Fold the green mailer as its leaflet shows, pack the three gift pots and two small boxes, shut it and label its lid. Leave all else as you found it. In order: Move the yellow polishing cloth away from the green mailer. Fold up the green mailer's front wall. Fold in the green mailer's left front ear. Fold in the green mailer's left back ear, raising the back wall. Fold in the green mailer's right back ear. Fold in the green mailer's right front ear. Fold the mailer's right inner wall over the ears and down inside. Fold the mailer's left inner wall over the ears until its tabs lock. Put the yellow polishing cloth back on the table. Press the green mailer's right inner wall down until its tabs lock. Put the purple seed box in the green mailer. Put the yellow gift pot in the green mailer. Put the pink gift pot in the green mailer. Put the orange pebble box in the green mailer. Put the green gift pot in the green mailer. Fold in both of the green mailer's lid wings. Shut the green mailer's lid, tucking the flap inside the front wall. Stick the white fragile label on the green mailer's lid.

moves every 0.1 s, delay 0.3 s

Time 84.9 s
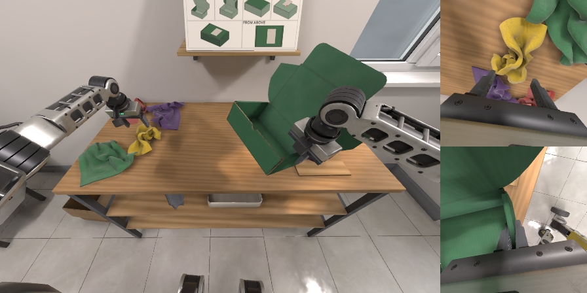C546 R560596325503598520553516417009e612556268 L412609382500595531400500501075e404555294 E504547

R501510531505475495500
R502510531505475495500
R501510531505476495500
R501510531505476495500
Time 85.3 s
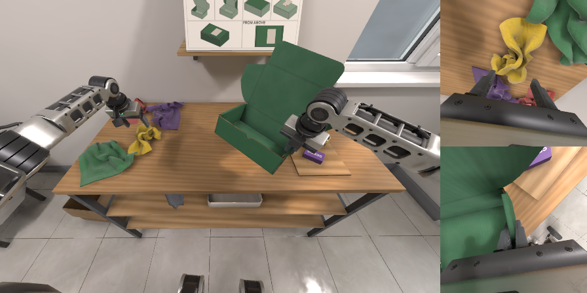C546 R561601339503596527580514442009e608556272 L412609382500595531400500501075e404555294 E504547

R500510530505476494500
R501509531505476495500
R500510531505475495500
R500510530504475495500
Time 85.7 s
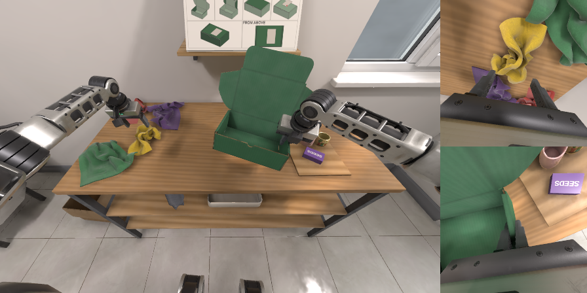C546 R562606352500594533597509476009e604556276 L412609382500595531400500501075e404555294 E504547

R500507523504481496500
R500503511502491498500
R500501502
hold
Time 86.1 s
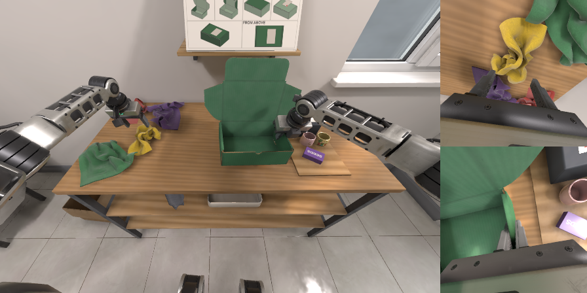C546 R562610366494592538599500514009e599556281 L412609382500595531400500501075e404555293 E504547

hold
R500511499501500502500
R500521498503500502500
R501523498503500501500
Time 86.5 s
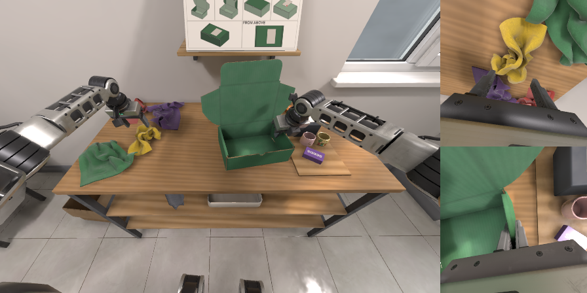C546 R562611366494592538599499516009e598556281 L412609382500595531400500501075e404555294 E504547

R501517499502500501500
R500513500
R500511500500500500531
R500506500
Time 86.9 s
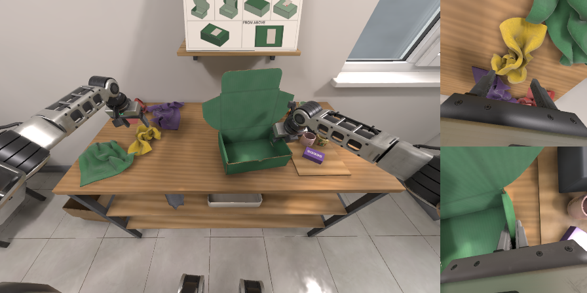C546 R563619366493591542599500516009e599560279 L412609382500595531400500501075e404555294 E504547

hold
R500501499
hold
hold
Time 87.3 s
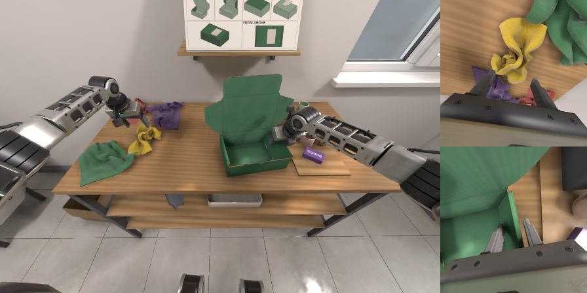C546 R562622366493591542599500516040e598561279 L412609382500595531400500501075e404555294 E504547

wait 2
R500499500
R500491500
R500481501
R501474501
